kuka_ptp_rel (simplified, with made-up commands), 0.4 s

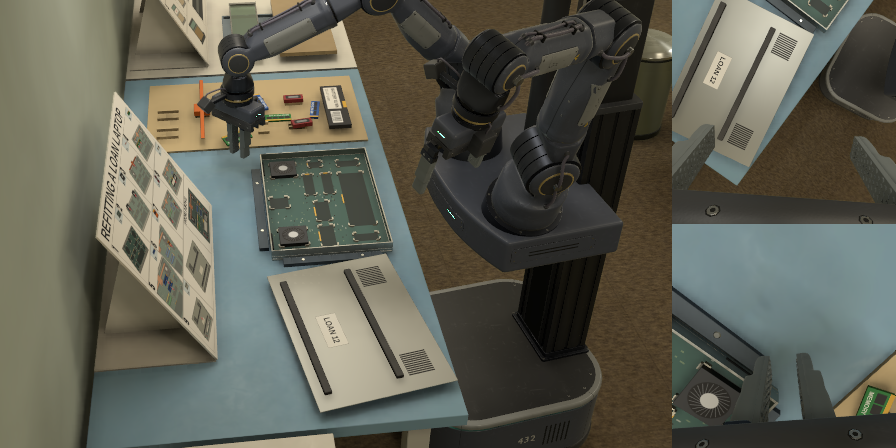R joints -30 53 -42 70 14 65 -41, 587 -162 841, 2 -1 -100, 60 -80 2, 20. L joints -2 1 -27 69 -1 102 -94, 359 412 1114, 11 -26 -96, -92 -39 0, 110. Torso joints 401. Base. Camera 866 1501 1907, -23 -76 -60, -96 28 1

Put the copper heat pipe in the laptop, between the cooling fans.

R: PTP_REL {A1 14.01, A2 -2.70, A3 5.36, A4 -6.23, A5 -4.69, A6 1.75, A7 -29.19}
